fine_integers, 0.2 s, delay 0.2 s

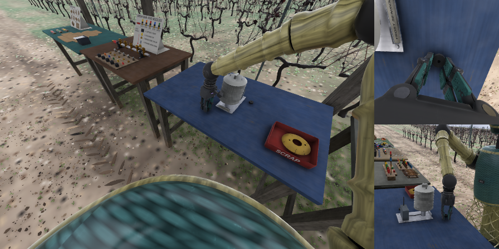R 713 156 33, 0 0 -100, -85 52 0, 26. Base. Camera 122 31 556, 60 26 -76, 40 -92 0
71291,15637,3264,-15340,27367,-7,2643,0,0,0

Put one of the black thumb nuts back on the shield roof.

71864,15241,12173,-15344,27365,-9,1825,-3,1,2
